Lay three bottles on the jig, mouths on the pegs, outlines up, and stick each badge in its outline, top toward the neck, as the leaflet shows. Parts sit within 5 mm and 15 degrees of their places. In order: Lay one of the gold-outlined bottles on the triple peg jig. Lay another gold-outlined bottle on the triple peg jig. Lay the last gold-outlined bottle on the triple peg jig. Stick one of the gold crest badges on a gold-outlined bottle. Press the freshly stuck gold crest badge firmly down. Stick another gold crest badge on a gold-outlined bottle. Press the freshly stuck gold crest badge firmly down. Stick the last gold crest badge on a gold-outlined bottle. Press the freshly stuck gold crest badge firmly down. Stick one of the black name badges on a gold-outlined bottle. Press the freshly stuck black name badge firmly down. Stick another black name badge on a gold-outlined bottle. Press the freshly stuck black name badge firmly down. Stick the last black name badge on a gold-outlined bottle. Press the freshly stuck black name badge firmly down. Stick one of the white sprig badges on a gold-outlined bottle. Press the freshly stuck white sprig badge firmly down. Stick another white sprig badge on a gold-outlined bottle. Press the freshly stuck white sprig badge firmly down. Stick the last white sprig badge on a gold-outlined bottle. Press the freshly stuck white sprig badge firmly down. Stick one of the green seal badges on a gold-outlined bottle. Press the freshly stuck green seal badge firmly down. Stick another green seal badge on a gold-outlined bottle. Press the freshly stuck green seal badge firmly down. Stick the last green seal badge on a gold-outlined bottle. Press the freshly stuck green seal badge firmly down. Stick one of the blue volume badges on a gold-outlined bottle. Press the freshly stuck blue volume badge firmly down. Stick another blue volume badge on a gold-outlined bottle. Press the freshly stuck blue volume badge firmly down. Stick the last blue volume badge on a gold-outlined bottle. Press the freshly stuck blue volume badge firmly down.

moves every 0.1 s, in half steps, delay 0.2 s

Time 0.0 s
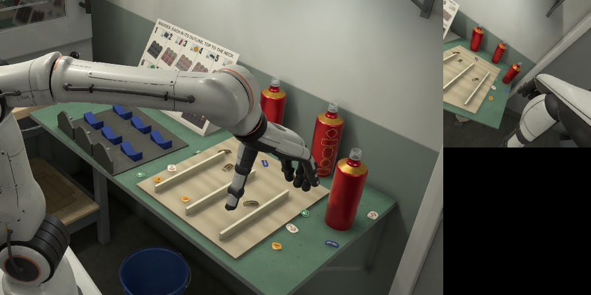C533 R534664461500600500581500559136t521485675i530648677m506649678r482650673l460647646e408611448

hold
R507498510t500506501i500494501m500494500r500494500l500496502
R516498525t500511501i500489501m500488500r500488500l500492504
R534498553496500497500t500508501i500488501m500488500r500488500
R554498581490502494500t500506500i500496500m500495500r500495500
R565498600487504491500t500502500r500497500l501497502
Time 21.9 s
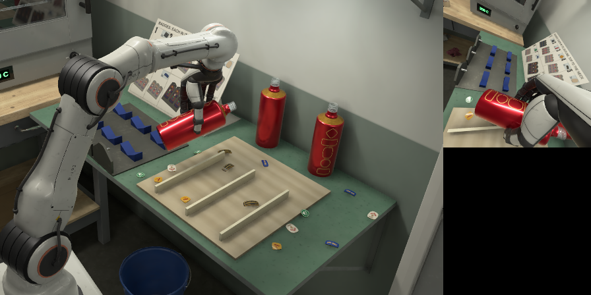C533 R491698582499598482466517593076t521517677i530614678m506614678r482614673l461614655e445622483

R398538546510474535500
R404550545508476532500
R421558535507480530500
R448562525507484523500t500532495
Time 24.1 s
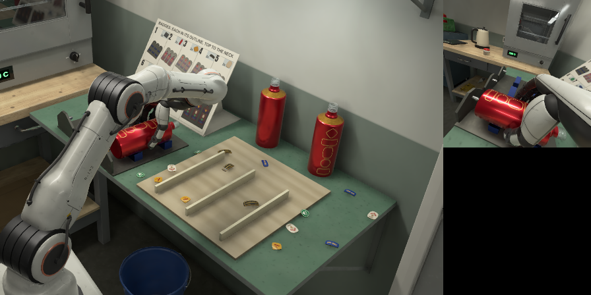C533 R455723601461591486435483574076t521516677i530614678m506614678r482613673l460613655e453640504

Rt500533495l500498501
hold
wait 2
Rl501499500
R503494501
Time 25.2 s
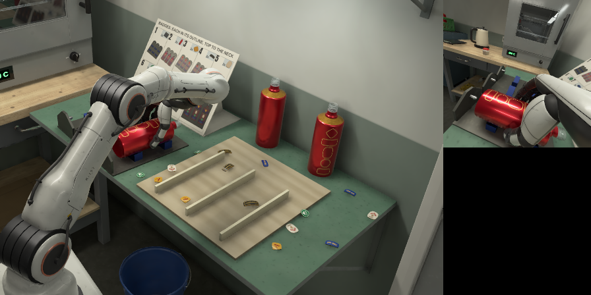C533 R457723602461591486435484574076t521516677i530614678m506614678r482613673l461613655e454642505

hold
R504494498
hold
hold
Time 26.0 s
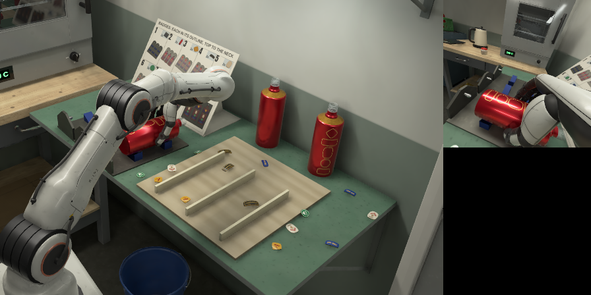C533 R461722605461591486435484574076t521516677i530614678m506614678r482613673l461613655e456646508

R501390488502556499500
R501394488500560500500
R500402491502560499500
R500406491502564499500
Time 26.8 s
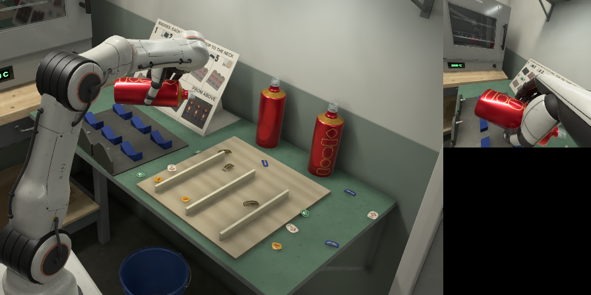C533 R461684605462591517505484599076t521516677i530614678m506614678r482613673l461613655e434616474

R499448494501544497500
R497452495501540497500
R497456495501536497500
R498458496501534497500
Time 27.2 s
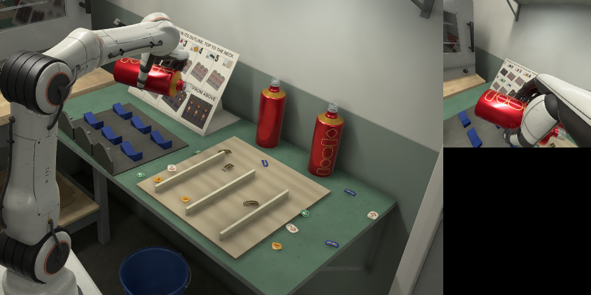C533 R461671605471591530542484589076t521516677i530614678m506614678r482613673l461613655e424611461

R498460496499536498500
R498466496499536498500
R499478498499538498500
R501496497499540498500
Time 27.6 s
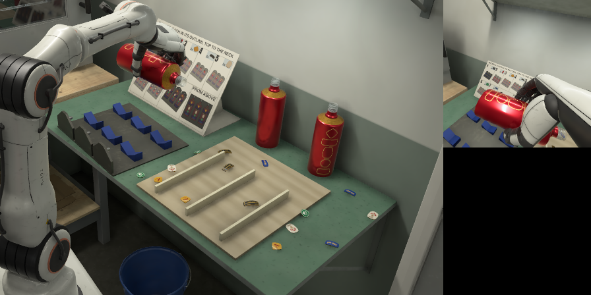C533 R461663604481591537566484574076t521516677i530614678m506614678r482613673l461613655e421611455

R502514499499544498500
R499532498499546498500
R497546499499550498500
R496556502499558498500
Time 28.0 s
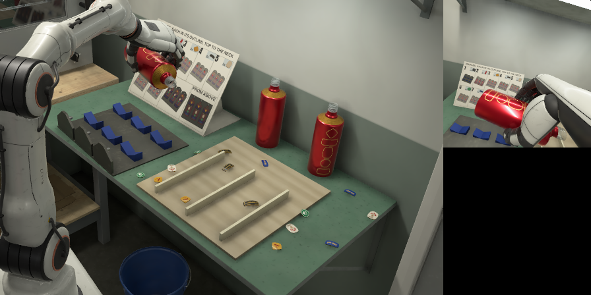C533 R462663604493591541586484549076t521516677i530614678m506614678r482613673l461613655e420611456

R495562503499564498500
R495570503497566499500t501533495r500496499l499499500
R496578502497568499500
R495582504497566499500
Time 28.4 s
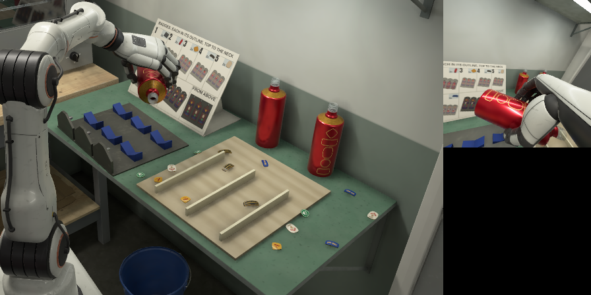C533 R462675605511591540598484508076t521516677i530614678m506614678r482613673l461613655e418613468

R495590504497566499500
R496596506497562499500
R498594505499556498500
R499590503500550500500
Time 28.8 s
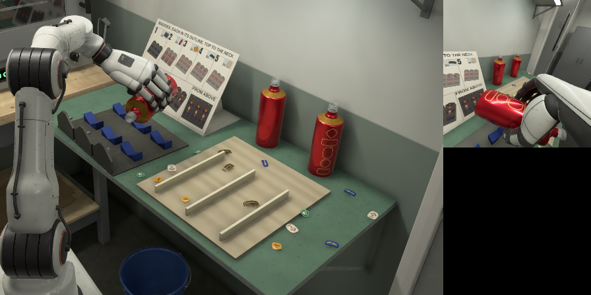C533 R461694605529591529590484458076t522516677i530614678m506614678r482613672l460613655e415623493

R498580501500540500500
R500558500500524500500l501498500
R502532499
R500510496
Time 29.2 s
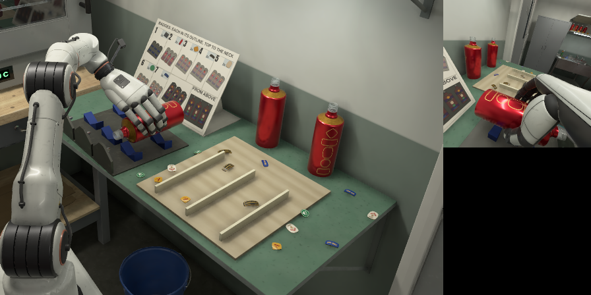C533 R461714605538591515567484428076t522516677i530614678m506614678r482613672l460613655e415641514

R498500496
hold
hold
hold
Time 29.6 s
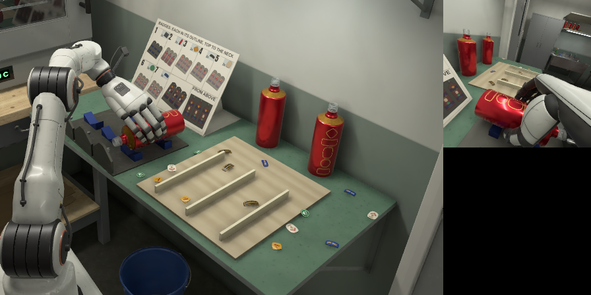C533 R462719605539591514565484425076t522516677i530614678m506614678r482613672l461613655e415644517

hold
R496498497
R494502496499498498500
R492506497
R492504497
R496504497500500500500
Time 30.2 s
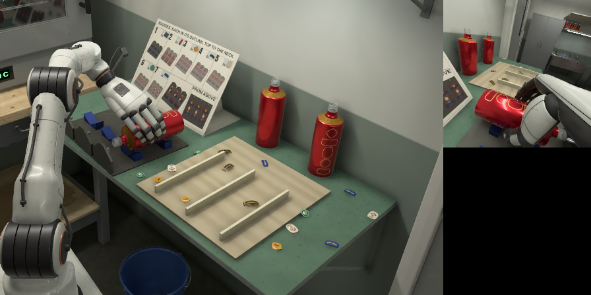C533 R461720605539591514565483426076t522516677i530614678m506614678r482613672l461613655e415644517

R498506496
R498508496
R498506496
R498506496
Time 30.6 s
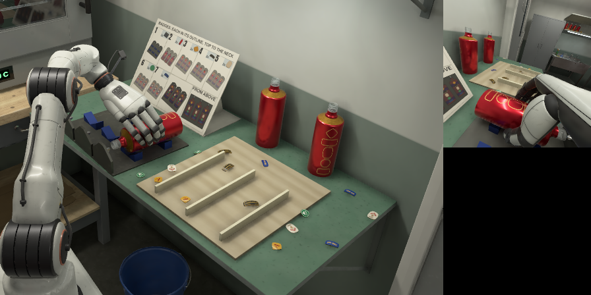C533 R460722605539591513565483426076t522516677i530614678m506614678r482613672l461613655e414645517

R498494496
hold
hold
hold
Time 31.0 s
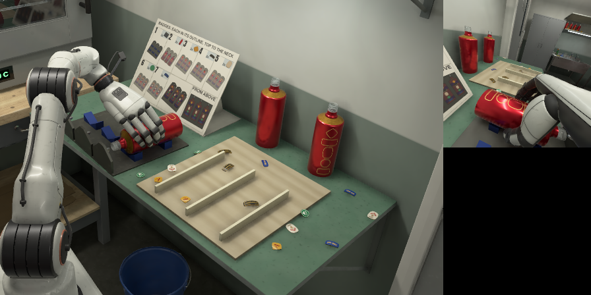C533 R460723605539591514566483426076t522516677i530614678m506614678r482613672l461613655e414644517

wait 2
R497494493
R490494489
R483494484
R479494479
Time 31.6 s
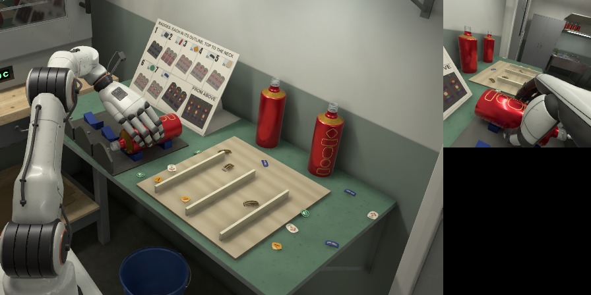C533 R460723605539591513565483426076t522516677i530614678m506614678r482613672l461613655e414644517

R479492479
R483494484
R490494489
hold
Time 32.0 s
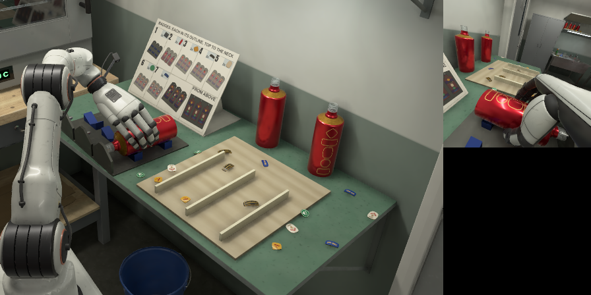C533 R455723601539591514566483426076t522516677i530614678m506614678r482613672l461613655e412641515

R500496496498500501500
hold
hold
R501496497t500525497i500488499m500493499r500497500l500499500
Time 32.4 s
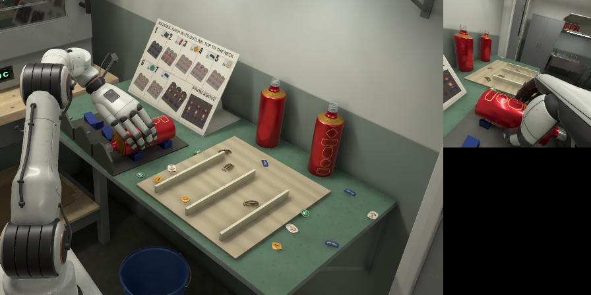C533 R455723600539591513566482427076t522516677i530614678m506614678r482613672l461613655e412641514

Rt500508500i500496500m500498500r500499500
Rt500499500i500501500m500501500r500501500l500501500
R499496498t500499500i500501500m500501500r500501500l500502500
Rt500499500i500502500m500502500r500502500l500503500
Rt500499500i500502500m500502500r500503500l500503500
Rt500496500i500506500m500506500r500507500l500507500
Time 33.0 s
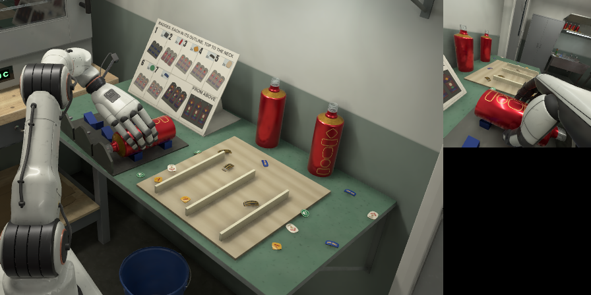C533 R455723601539591513566482427081t522513677i530615678m506615678r482614673l461614655e412641514

Rt500497500i500505500m500505500l501505500
Rt500499500i500503500
Rl500503500
R498496496t500501500
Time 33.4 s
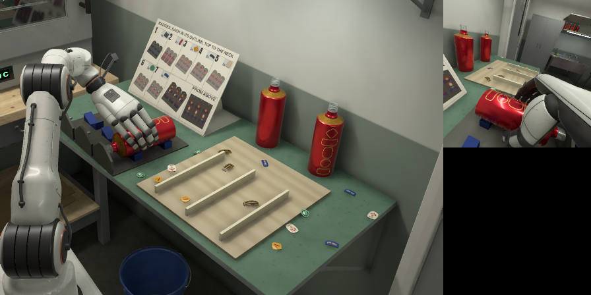C533 R455723601539591513566482427089t522510677i530621678m506621678r482621673l462621655e412641514

R495478494t500501500
R490456494502500499500
R485428492504500498500
R490410489504498498500t500497500i500503500m500503500r500503500l500502500
R524422484505498497500t500492500i500509500m500509500r500509500l500504499
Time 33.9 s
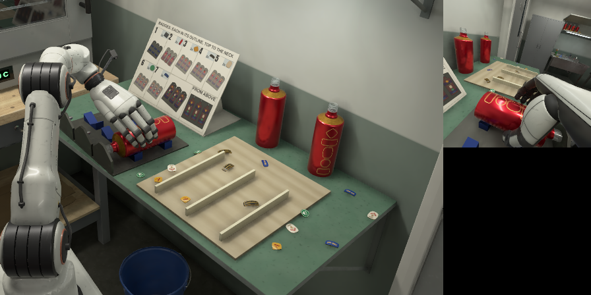C533 R454718600539591513566483427088t522512677i530621678m506621678r482621673l461624655e412639513

R566444480505498497500t500487500i500513500m500513500r500514500l500508498
R602462476507498497500l500508498
R622468473509498496500l500506498
R629472468511498495500i500502500m500502500l500504498
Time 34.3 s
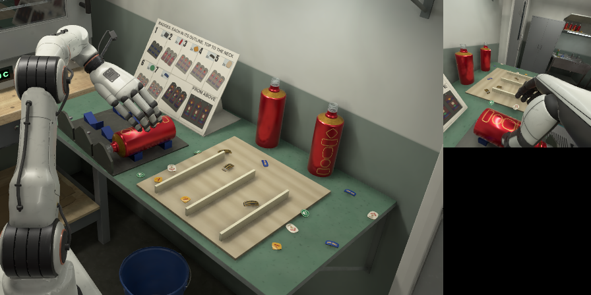C533 R459702598540590518567484427104t521504677i530630678m505629678r482630673l461629654e414632505

R629474468511498495500
R627474469513498494500
R630476467514498493500
R630478465514498493500
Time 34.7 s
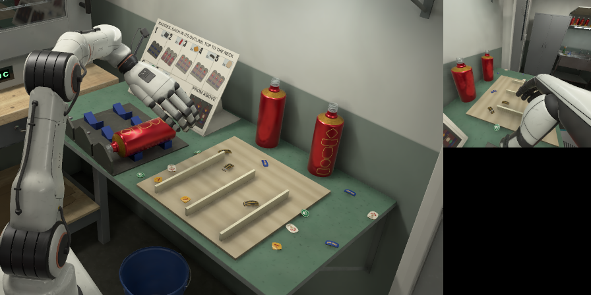C533 R487696592542587525568488428116t521498677i530635678m505635678r482636673l462633652e423625496

R629478468514496493500
R629480468514496493500
R632480466514498491500
R631480469514498491500
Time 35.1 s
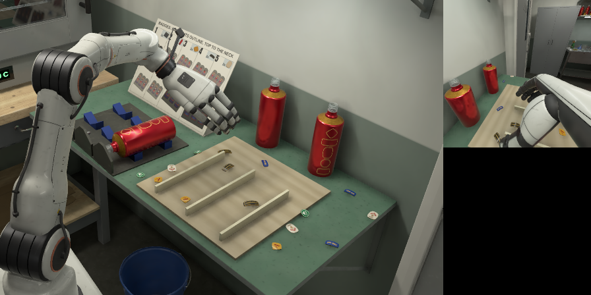C533 R515691587544582535570493429116t521498677i530635678m505635678r482636673l462633653e430621488

R630480470513498494500
R630482472511498495500
R633484473510498493500
R634488474510500493500
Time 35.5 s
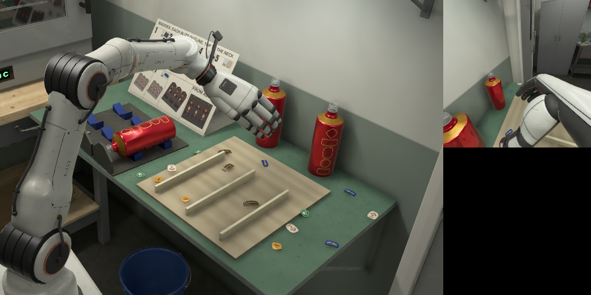C533 R544687581546577544571497430116t521498677i530635678m505635678r482636673l462633653e438621484

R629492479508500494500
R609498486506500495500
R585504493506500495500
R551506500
